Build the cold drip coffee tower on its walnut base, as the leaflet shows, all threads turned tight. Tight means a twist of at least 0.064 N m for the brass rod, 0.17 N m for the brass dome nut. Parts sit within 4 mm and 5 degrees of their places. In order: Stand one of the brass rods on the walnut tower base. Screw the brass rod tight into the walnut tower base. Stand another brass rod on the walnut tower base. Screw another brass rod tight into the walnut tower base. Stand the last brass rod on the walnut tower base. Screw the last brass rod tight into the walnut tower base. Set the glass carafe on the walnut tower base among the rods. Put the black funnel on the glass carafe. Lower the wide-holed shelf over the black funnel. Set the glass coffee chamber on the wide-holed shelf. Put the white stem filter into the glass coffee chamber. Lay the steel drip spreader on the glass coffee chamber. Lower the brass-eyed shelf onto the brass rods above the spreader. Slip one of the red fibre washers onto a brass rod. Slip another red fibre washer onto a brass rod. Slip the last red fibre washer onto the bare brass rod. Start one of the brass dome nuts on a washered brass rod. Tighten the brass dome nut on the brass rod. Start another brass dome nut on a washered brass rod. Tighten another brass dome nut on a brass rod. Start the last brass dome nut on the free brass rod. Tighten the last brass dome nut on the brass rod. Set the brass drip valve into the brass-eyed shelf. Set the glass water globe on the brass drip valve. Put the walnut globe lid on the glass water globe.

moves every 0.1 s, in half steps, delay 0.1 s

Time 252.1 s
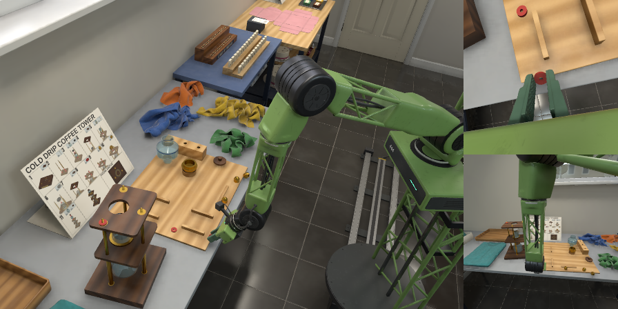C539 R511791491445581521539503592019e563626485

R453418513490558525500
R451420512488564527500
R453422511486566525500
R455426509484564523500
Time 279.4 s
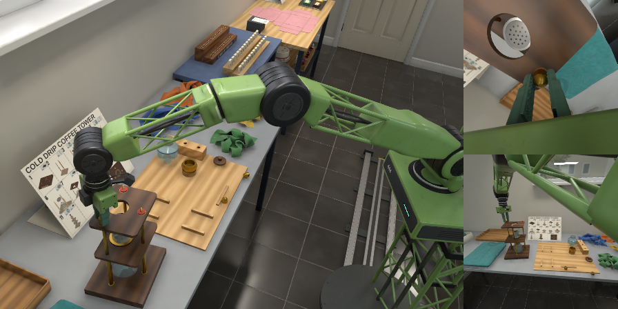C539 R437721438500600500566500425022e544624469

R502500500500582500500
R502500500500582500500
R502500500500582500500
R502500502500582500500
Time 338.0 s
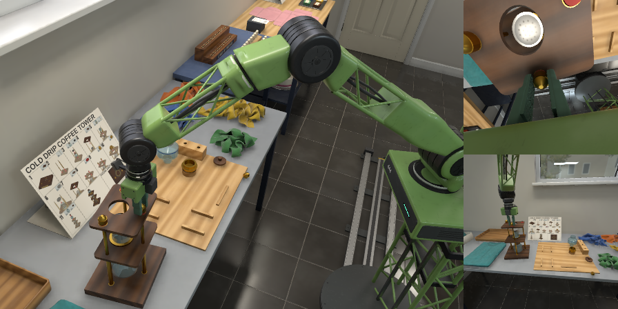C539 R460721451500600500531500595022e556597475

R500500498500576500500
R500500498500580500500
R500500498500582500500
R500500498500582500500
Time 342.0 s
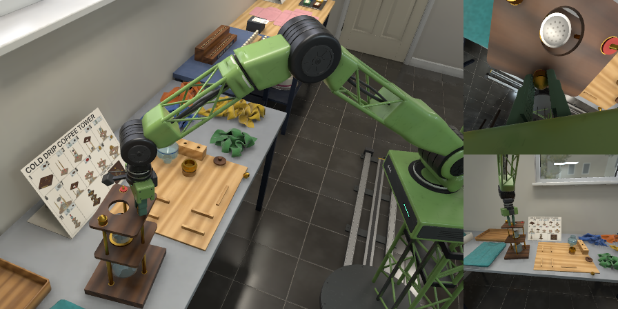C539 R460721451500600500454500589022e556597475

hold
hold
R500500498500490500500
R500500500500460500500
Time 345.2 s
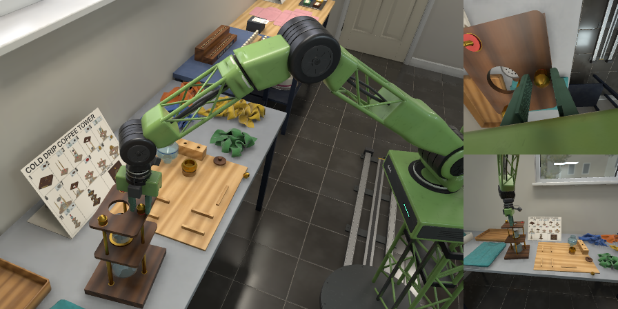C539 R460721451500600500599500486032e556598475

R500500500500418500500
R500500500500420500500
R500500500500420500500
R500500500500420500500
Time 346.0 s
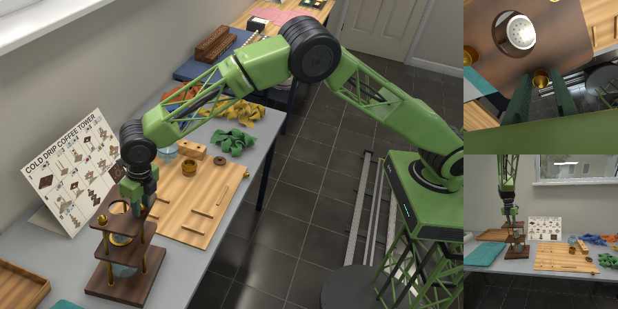C539 R461721451500600500541500591032e556597475

hold
R500500500
R500500498500500500468
hold
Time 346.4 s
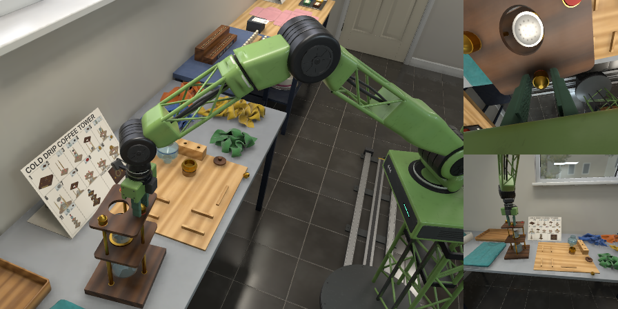C539 R460721451500600500530500595032e556597476

hold
R500500500
hold
hold
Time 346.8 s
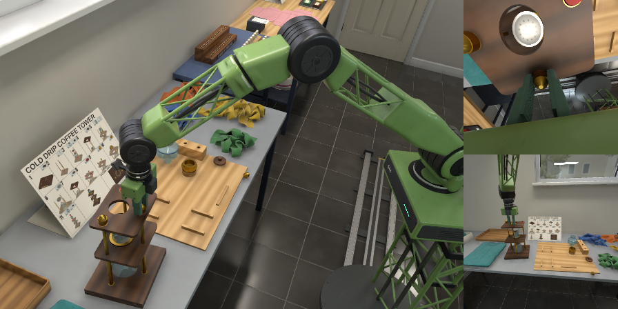C539 R460721451500600500530500595022e556598476

R500500500500510500500
R500500500500542500500
R500500500500570500500
R500500498502578500500
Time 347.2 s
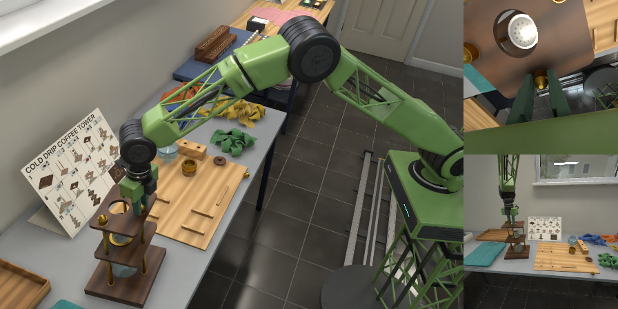C539 R461721451500600500549500587022e556597476

R500500498502580500500
R500500498500582500500
R500500498500580500500
R498500498500580500500
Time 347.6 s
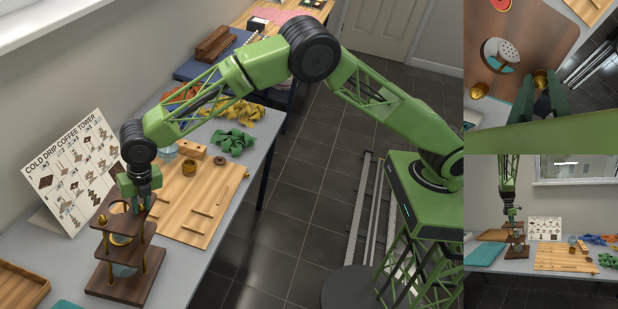C539 R461721451500600500590500543022e556597476

R498500498500582500500
R498500498500582500500
R498500498500580500500
R498500498500580500500
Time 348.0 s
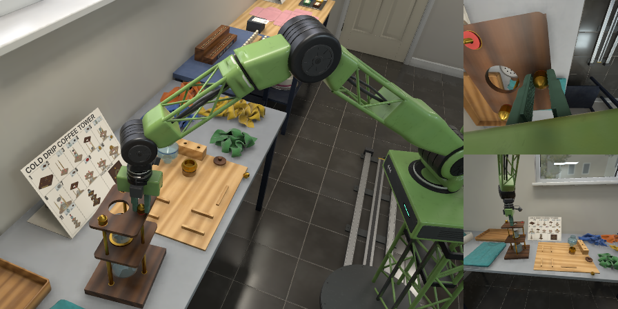C539 R461721451500600500599500483022e556597476

R496500498500580500500
R496500498500580500500
R496500498500582500500
R496500498500582500500
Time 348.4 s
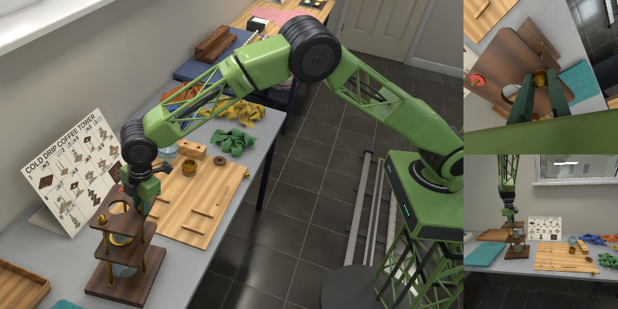C539 R461721451500600500572500430022e556597476

R496500498500580500500
R496500498500580500500
R494500498500582500500
R494500500500582500500
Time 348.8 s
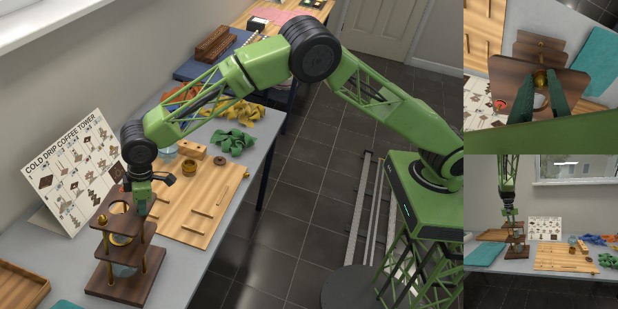C539 R461721451500600500526500403022e556597475

R494500500500580500500
R494500500500580500500
R494500500500580502500
R494500500500580502500
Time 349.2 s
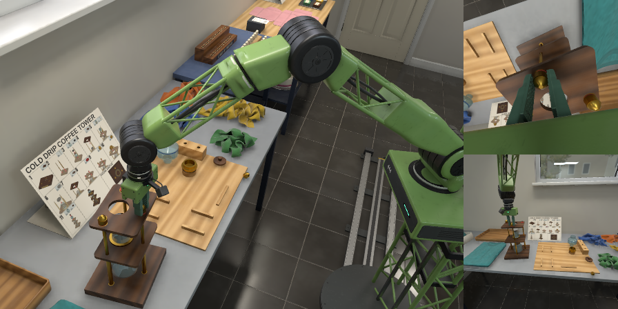C539 R461721451501600500466500406022e556597475

R496500502500582502500
R496500502500582502500
R496500502500580500500
R496500502500580500500
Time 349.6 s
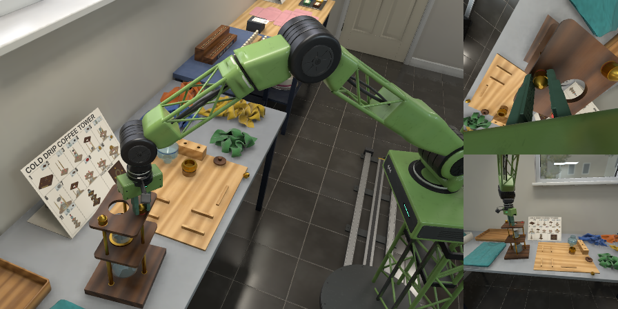C539 R461721450500600500414500449022e556597475

R496500502502582500500
R496500502502582500500
R498500502500580500500
R498500502500580500500
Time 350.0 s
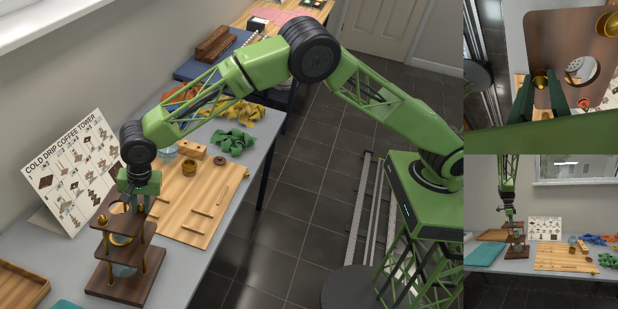C539 R461721450500600500400500508022e556598475

R498500502500580500500
R498500502500580500500
R498500502500582500500
R500500502500582500500
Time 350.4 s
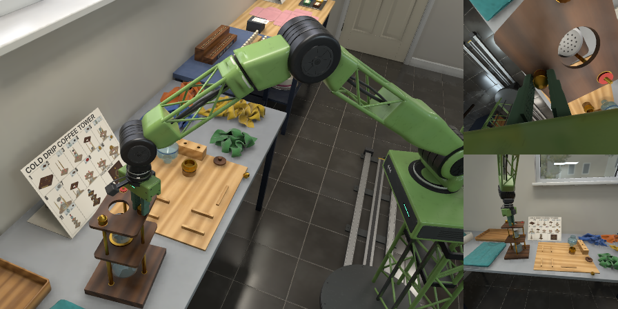C539 R461721450500600500423500563022e556597475

R500500502500570500500
R500500502500540500500
hold
hold
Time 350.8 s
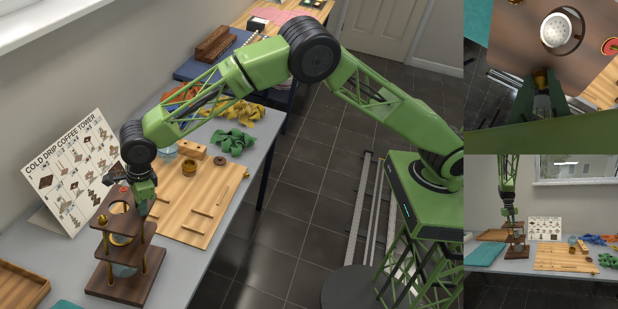C539 R460721451500600500454500589022e556597475

R500500502500500500510
hold
hold
hold
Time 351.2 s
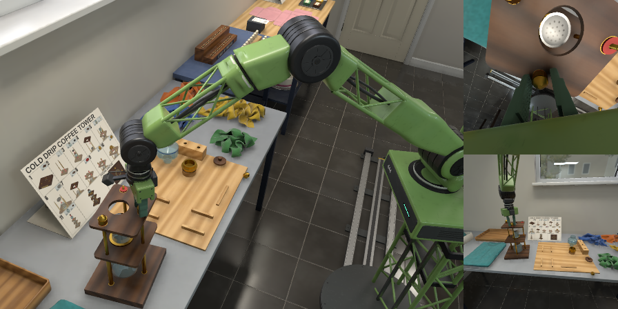C539 R460721451500600500454500589032e556597476

hold
R500500498500476500500
R500500498500442500500
R500500500500424500500
R500500500500420500500
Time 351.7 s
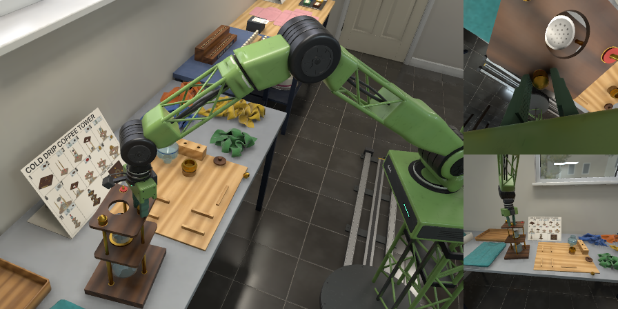C539 R461721451500600500437500578032e556597475

R500500500500420500500
R500500500500418500500
R500500500500418500500
R500500500500420500500
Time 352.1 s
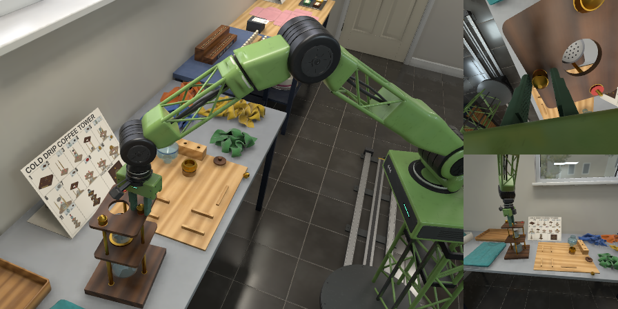C539 R460721451500600500404500528032e556598475

R500500500500420500500
R500500500500420500500
R500500500500420500500
R500500500500420500500
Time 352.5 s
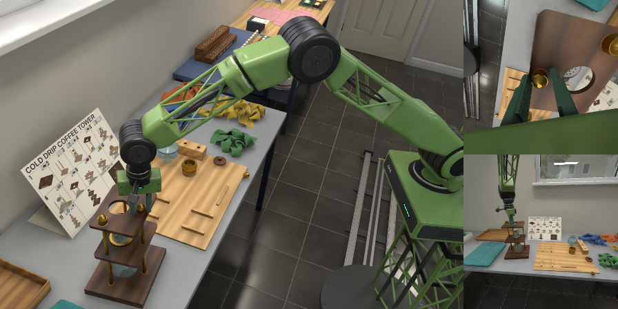C539 R460721451500600500405500468032e556598475

R500500500500418500500
R500500500500418500500
R500500500500420500500
R500500500500420500500
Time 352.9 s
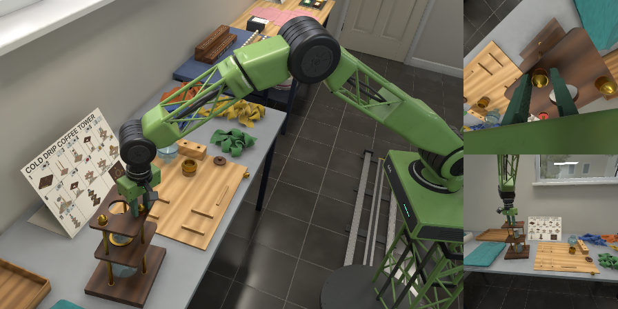C539 R460721451500600500441500419032e556598475

R500500500500420500500
R500500500500420500500
R500500500500420500500
R500500500500418500500
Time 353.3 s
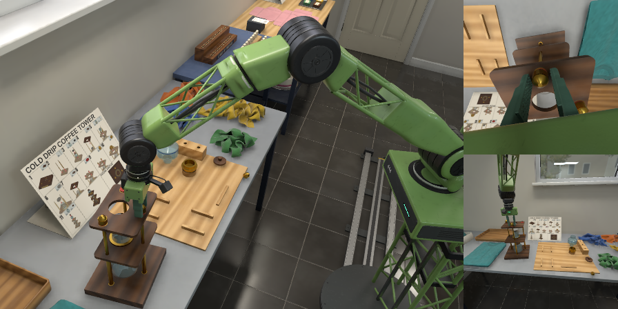C539 R460721451500600500498500400032e556598475

R500500500500418500500
R500500500500420500500
R500500500500420500500
R500500500500420500500
